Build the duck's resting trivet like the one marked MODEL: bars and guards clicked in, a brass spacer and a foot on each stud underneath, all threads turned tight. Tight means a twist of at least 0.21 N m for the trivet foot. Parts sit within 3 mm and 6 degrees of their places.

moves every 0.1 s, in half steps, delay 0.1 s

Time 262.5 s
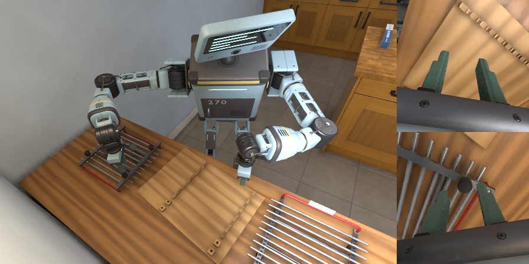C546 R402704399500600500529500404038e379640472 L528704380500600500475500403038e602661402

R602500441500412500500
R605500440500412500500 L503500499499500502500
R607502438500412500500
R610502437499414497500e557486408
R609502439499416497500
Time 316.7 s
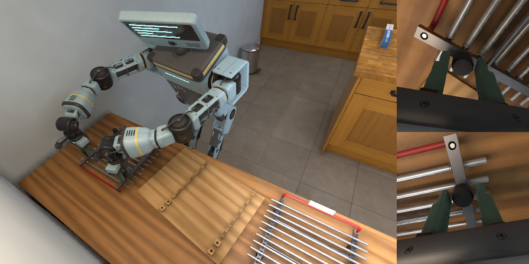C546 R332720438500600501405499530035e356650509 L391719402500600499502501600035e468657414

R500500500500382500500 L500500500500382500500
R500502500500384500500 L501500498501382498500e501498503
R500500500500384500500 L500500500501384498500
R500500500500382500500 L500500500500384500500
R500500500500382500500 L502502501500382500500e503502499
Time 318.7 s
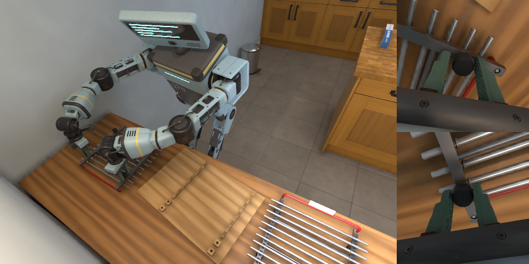C546 R332720439500600501566501425027e356652509 L392720402500600499446499416035e468659414

R500500500500618500500 L498500499499616502500
R500500500499618502500 L500500500500616500500e500494500
R500500500499616502500 L500500500500616500500
R500500500500616500500 L500500500500618500500
R500500500500618500500 L500500500500618500500e499494502
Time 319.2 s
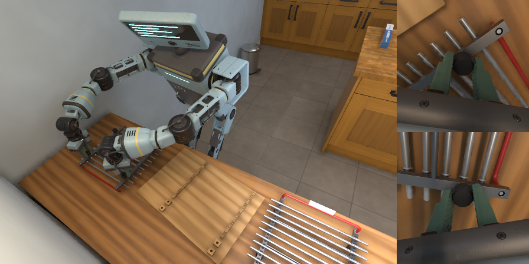C546 R332720439500600501473501404027e356651509 L391720402500600500400500499026e468659414

R500500500500618500500 L500500500499618502500
R500500500500618500500 L500500500499618502500
R500500500499618502500 L500500500499616502500
R500500500499618502500e501490498 L500500500499616502500e501494498
R500500500499616502500 L500500500499618502500
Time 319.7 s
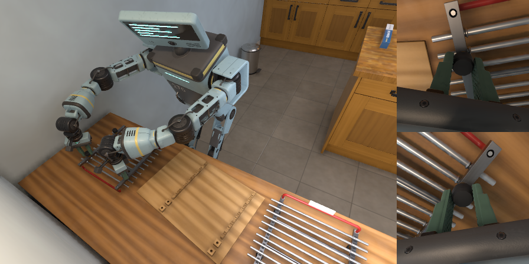C546 R332720439500600501402500481027e356651509 L391720402500600499454500589026e468658414

R498500499499616502500 L500500500500618500500
R498500499499618502500 L500500500500616500500
R498500499499618502500 L500500500499616502500e501496496
R498500499500616500500 L500500500499618502500
R498500499500616500500 L500500500499618502500
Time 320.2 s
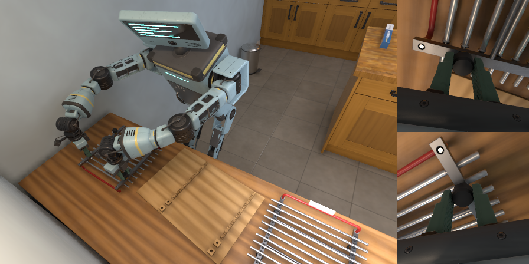C546 R332720439500600500448500585027e357650509 L391720402500600499568500574026e468657414

R498500499500618500500 L500500500499618502500
R498500499502618501500 L500500500499618502500e501494496
R498500499502618501500 L500500500499616502500
R498500499500618500500e501490496 L500500500499616502500
R498500499500618500500 L500500500499618502500
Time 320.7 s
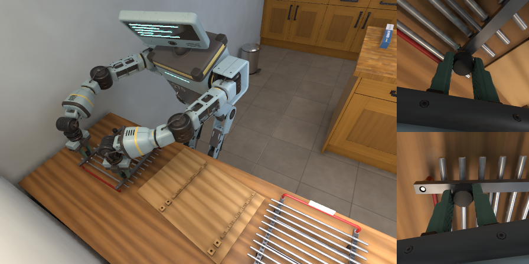C546 R332720439500600500554500584027e357648509 L391720402500600499596499473026e468657414

R498500499500616500500 L500500500501618503500
R498500499500616500500 L500500500502618501500e503494499
R498500499500610500500 L500500500502610501500
R498500499500568500500 L500500500502568501500
R500500500500524500500
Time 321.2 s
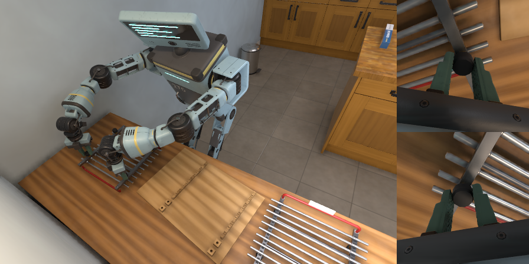C546 R332720439500600500600500508027e357647509 L391720402500600499535499406026e468656414

L500500500502504501500
hold
hold
R500500500500452500510 L500500500502450501510
R500500500500402500508 L500500500502400501509
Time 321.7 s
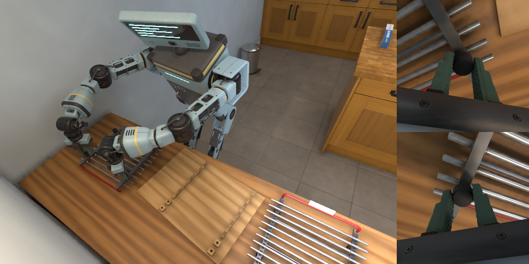C546 R332720439500600500598500518035e357647509 L391720402500600499545499411028e468657414

R500500500502384501500 L500500500502384501500e503498499
R498500499502382501500 L500500500500384500500
R500500500500382500500 L500498500500384500500
R500502500500384500500 L501502503503382499500
R500500500500384500500 L500500500501382498500e499498502
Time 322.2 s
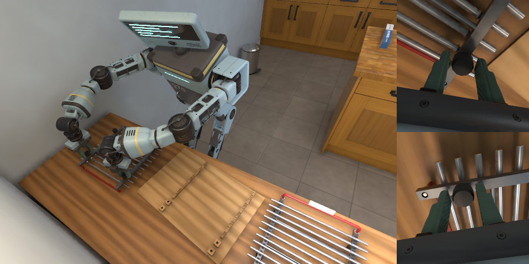C546 R332720439500600501529499596035e357649509 L392720402500600500600500500035e468658414

R500500500500382500500 L500500500500384500500
R500500500500382500500 L500498500500384500500
R500500500500382500500 L500500500501382498500e499498504
R500500500500384500500 L498500499501382498500
R500500500500384500500 L500500500500384500500
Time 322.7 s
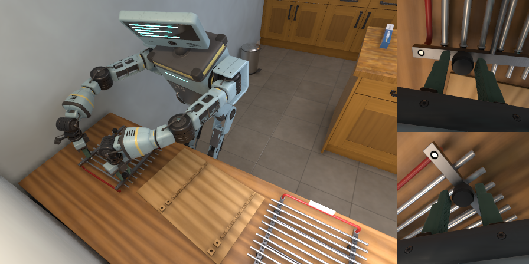C546 R332720439499600501435499576035e356650509 L392720401500600499555501584035e468657414

R500502500500382500500 L502502501500384500500
R500500500500382500500 L500500500500382500500e500498500
R500500500500384500500 L500500500501382498500
R500500500500384500500 L500498500501382498500
R500502500500382500500 L500502500500384500500
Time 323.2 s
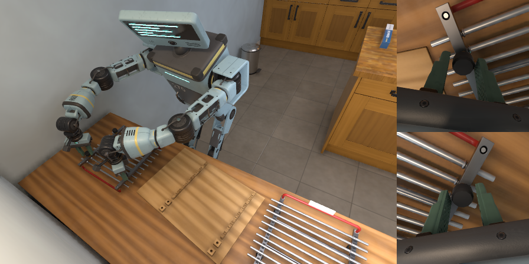C546 R332720439499600500403499476035e356651510 L392720401500600499449501586035e468657414

R500500500500382500500e501496498 L500500500500384500500e503500497
R500500500502384501500 L500500500500382500500
R500498500500384500500 L500498500500382500500
R500500500501382498500 L500502500500384500500e501502498
R500500500500382500500 L500502500500384500500
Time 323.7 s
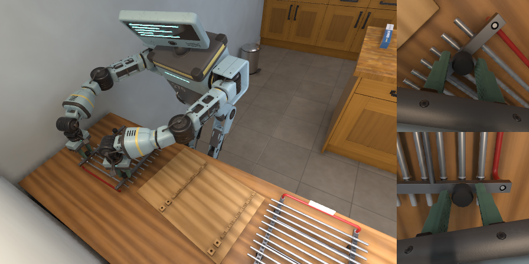C546 R332720439500600500478500402035e356651510 L392720402500600499400500493035e468659414

R503500499500384500500 L500498500500382500500
R500498500500384500500 L500498500502382501500e500500500
R499502502500382500500 L500500500502384501500
R500502500500390500500 L500500500500392500500
R500502500500432500500 L500502500501432498500
